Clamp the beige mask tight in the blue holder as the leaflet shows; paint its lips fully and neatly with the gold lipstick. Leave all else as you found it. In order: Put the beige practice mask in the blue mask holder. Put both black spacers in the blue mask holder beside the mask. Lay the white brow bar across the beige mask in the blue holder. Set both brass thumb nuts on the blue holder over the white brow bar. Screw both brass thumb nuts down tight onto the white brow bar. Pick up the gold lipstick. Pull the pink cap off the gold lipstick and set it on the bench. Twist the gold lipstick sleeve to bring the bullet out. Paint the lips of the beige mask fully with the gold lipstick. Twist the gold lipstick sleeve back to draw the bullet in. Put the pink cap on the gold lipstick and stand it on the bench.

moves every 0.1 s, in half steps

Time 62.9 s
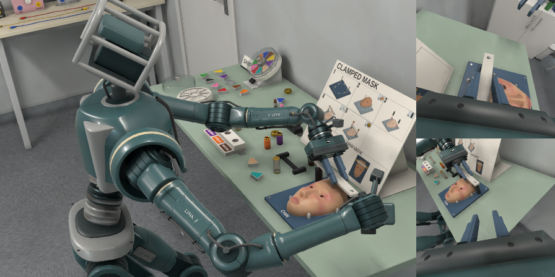C529 R568724542515560578598500481031e489714501 L566740606525561425407492463025e484717676

L498518500506500484500
L498518500505500488500
L499514502
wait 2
L499494502
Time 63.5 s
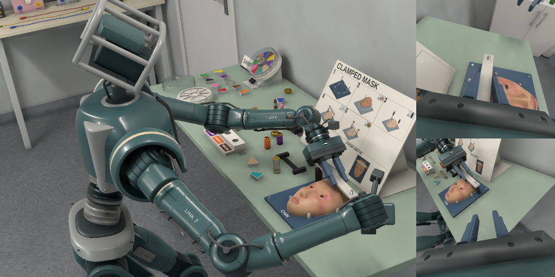C529 R568724542515560578598500481031e489714501 L566741606529562427407500463025e482719678

L496476501
L474458496e495502520
L450456490e487514530
L446470489
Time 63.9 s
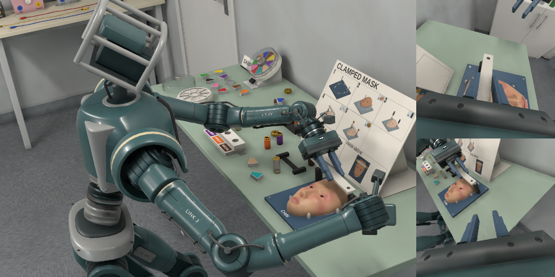C529 R569724542515560578598500481031e489714501 L561735605530562427408500462025e481720682

L475486498
L493500498
hold
hold
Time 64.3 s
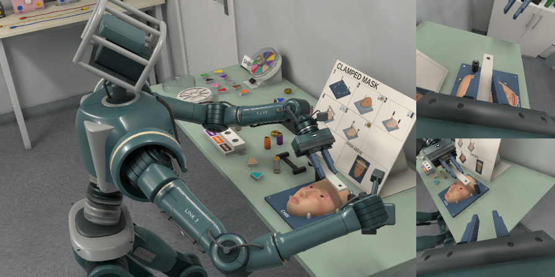C529 R569724542515560578598500481031e489714501 L557733604529562427407500463025e481721684

hold
hold
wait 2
L516506504495498497500
L531512507491498496500
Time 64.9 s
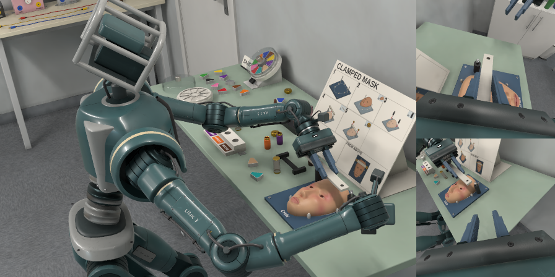C529 R568724542515560578598500481031e489713501 L559734605530560426407500462025e480721684

L535514508489500497500
L533512506490500494500
L522514505
L511512501498498499500
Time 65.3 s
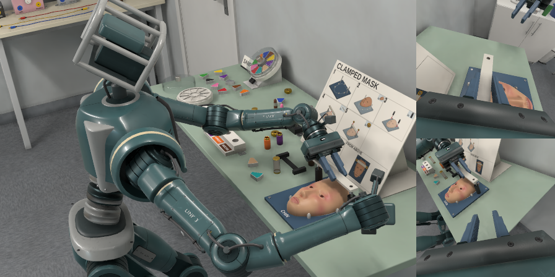C529 R568724542515560578598500481031e489713501 L565737606532555422407500462025e481722680

L502508501
hold
hold
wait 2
L500502500500502500500
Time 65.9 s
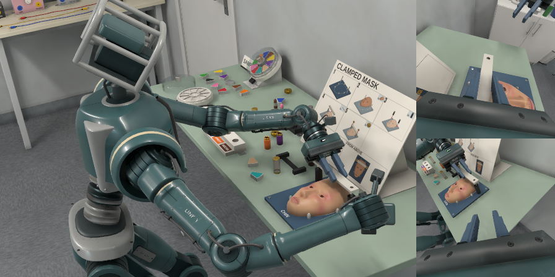C529 R568724542515560578598500481031e489713501 L565737606532554422408500462025e481722680

hold
L500502500498502500500
hold
L500502500
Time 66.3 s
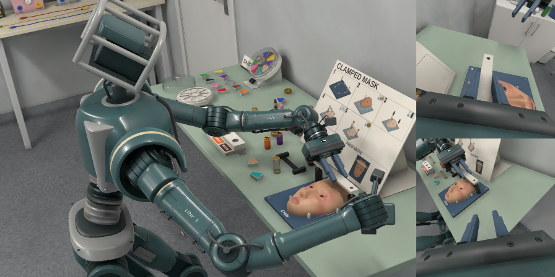C529 R568724542515560578598500481031e489713501 L565738606531554422407500463025e481722680

hold
hold
L500502500
L500504500
L500504500
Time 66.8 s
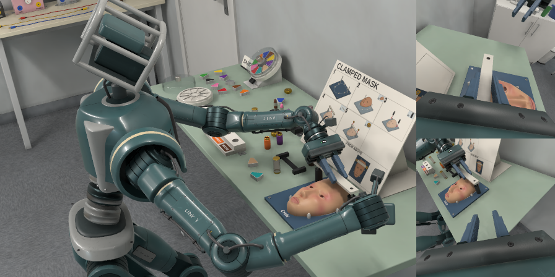C529 R568724542515560578598500481031e489714501 L565738606531554422407500463025e481722680

L500504500
L500506500
L500506500
hold
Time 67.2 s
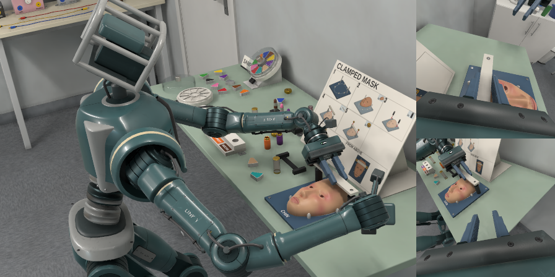C529 R568724542515560578598500481031e489714501 L565740606531554422407500463025e480723680

hold
hold
L500504500
L500506500
L500508500500500498500
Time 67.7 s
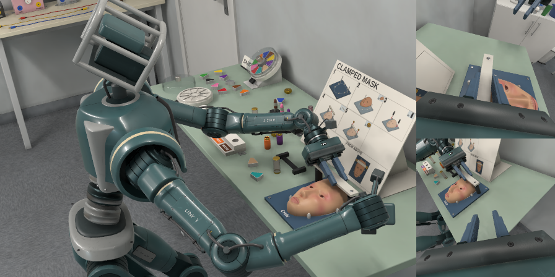C529 R568724542515560578598500481031e489714501 L566740606531554422407500463025e480723679

L500508500
hold
hold
hold
L500502500
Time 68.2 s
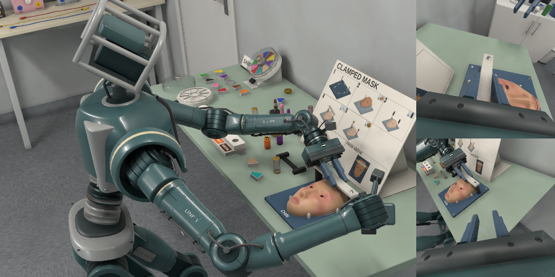C529 R568724542515560578598500481031e489713501 L565741606532553421407500463025e480724679

L500506500
L500508500
L500506500
L500504500
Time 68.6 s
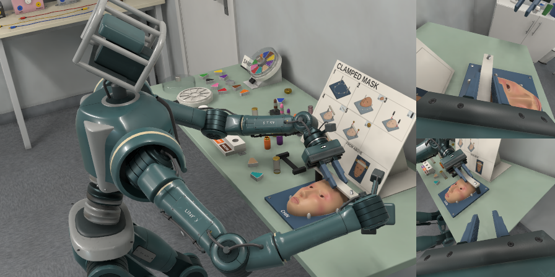C529 R568724542515560578598500481031e489713501 L566743606532553421407500463025e480724679

hold
hold
L500504500500500500513
hold
hold
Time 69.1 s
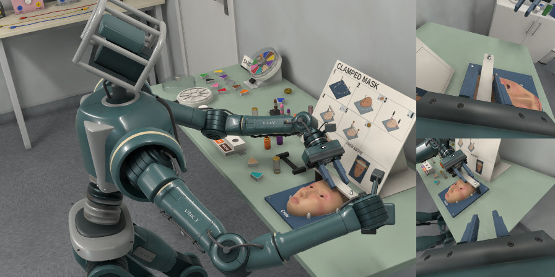C529 R568724542515560578598500481031e489714501 L566743606532553421407500463038e480724679

hold
L499486502
L498458507
L497430513
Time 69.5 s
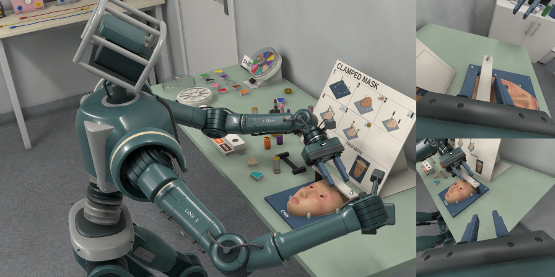C529 R569724542515560578598500481031e489714501 L565741606532553421407500463038e480723681

L495412520
L492426518
L496462509
hold
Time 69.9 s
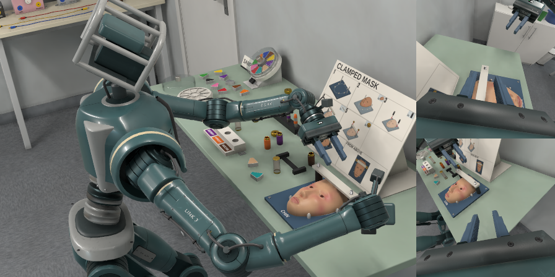C529 R568724542515560578598500481031e489714501 L564725610532553421407500463038e482718685

L500502500500498500500
hold
L500500500500500500500
B500501500
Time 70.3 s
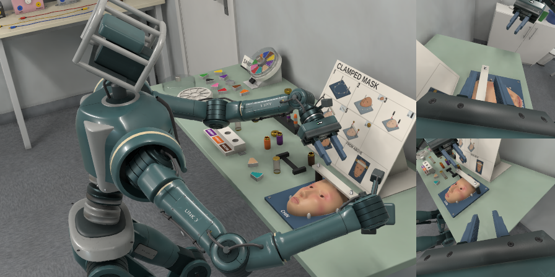C529 R568724542515560578598500481031e489713501 L564725610532553422407500462038e481718685

B500505500
B501509500
B501514500
B501519500
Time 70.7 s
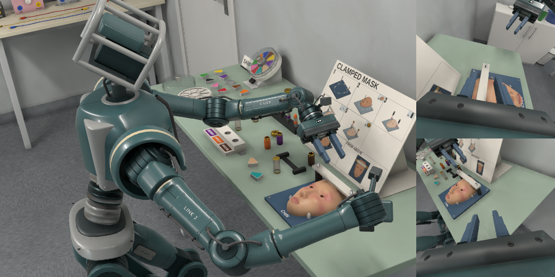C529 R568724545515560578598500481031e488713505 L563725613532553422407500462038e481718689

B502523500
B503526501
B503529501
B502532500
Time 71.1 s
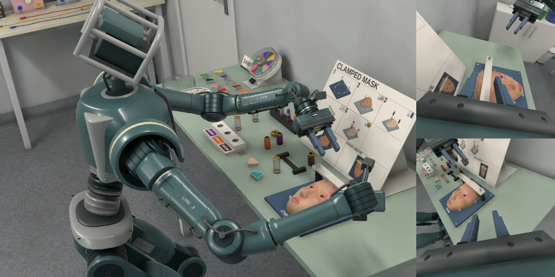C529 R566724557515560578598500481031e486714516 L561725625532553422407500462038e479718700

B502535500
B503537500
B503538500
B503537500
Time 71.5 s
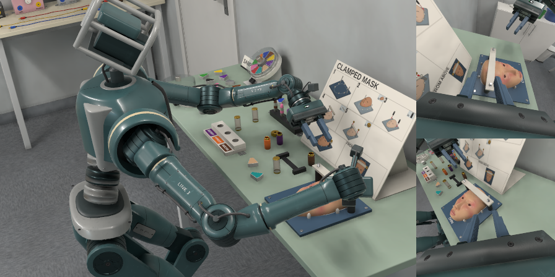C529 R563724573515560578598500481031e483714531 L558725640532553422407500462038e476718715

B503536501
B503536501
B503534500
B503532500
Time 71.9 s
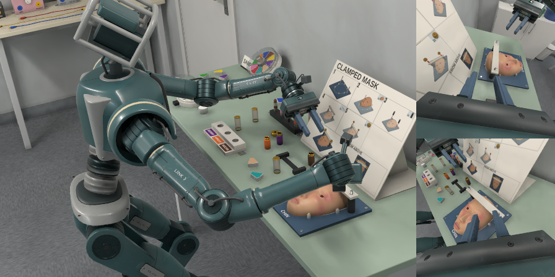C529 R560724588515560578598500481031e480714547 L555725656532553422407500462038e473718731

B502529500
B502526500
B502523500
B502519500
